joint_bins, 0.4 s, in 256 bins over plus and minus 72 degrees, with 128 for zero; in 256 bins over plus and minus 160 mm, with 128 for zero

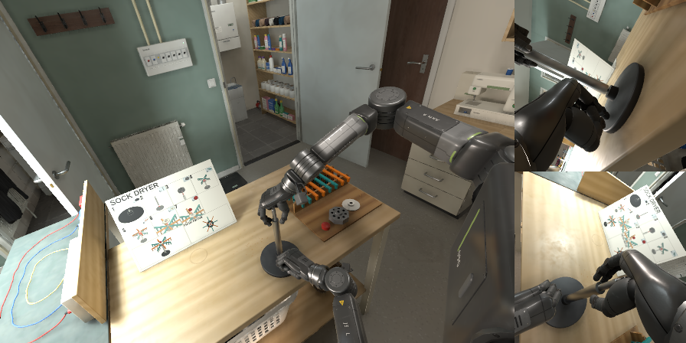R joints 102 35 -109 106 65 -51 55, 494 -66 202, 0 -1 -100, 88 47 0, 24, tips 14 27 124, 24 66 125, 6 66 125, -10 43 56, -22 41 51. L joints 14 6 -58 95 -51 -59 45, 462 -26 25, 64 23 -73, -75 41 -52, 0, tips 21 -44 80, 21 -46 124, 6 -43 75, -10 -40 66, -22 -38 60. Torso joints 387. Base. Camera 168 351 758, 55 -62 -56, -81 -57 -15

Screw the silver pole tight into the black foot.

120 131 140 110 184 133 28 67 128 128 128 128 129 128 128 128 128 128 128 132 129 127 131 128 128 128 130 129 127 126 0 128 128 128 128 128 128 128 128 128 128 128 128 128 128 128 124 128 128 128
